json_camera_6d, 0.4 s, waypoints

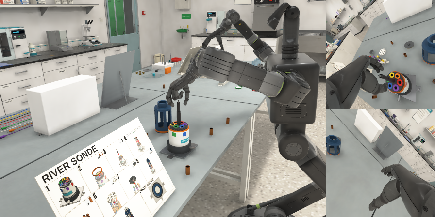R 307 -355 1636, 3 94 34, -96 -7 28, 96, tips 15 -12 123, 21 106 124, 4 106 125, -13 107 122, -28 104 102. L 70 -26 1198, 3 94 35, 99 -8 12, 41, tips 15 -18 125, 23 -74 126, 6 -75 126, -10 -40 66, -21 -39 60. Base. Camera 626, -3 -94 -34
{"right": {"position": [0.307, -0.355, 1.636], "rotation": [-0.282, 0.337, -0.898, -0.959, -0.065, 0.276], "gripper": 0.096, "thumb": [0.015, -0.012, 0.123], "index": [0.021, 0.106, 0.124], "middle": [0.004, 0.106, 0.125], "ring": [-0.013, 0.107, 0.122], "little": [-0.028, 0.104, 0.102]}, "left": {"position": [0.070, -0.026, 1.198], "rotation": [-0.139, -0.341, 0.930, 0.990, -0.079, 0.119], "gripper": 0.041, "thumb": [0.015, -0.018, 0.125], "index": [0.023, -0.074, 0.126], "middle": [0.006, -0.075, 0.126], "ring": [-0.010, -0.040, 0.066], "little": [-0.021, -0.039, 0.060]}, "base": [0.000, 0.000, 0.000]}

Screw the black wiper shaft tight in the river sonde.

{"right": {"position": [0.307, -0.355, 1.636], "rotation": [-0.282, 0.338, -0.898, -0.959, -0.065, 0.276], "gripper": 0.096, "thumb": [0.015, -0.012, 0.123], "index": [0.021, 0.106, 0.124], "middle": [0.004, 0.106, 0.125], "ring": [-0.013, 0.107, 0.122], "little": [-0.028, 0.104, 0.102]}, "left": {"position": [0.069, -0.025, 1.199], "rotation": [-0.794, -0.178, 0.581, 0.606, -0.293, 0.739], "gripper": 0.022, "thumb": [0.015, -0.028, 0.125], "index": [0.024, -0.065, 0.126], "middle": [0.006, -0.065, 0.126], "ring": [-0.010, -0.040, 0.066], "little": [-0.021, -0.039, 0.060]}, "base": [0.000, 0.000, 0.000]}
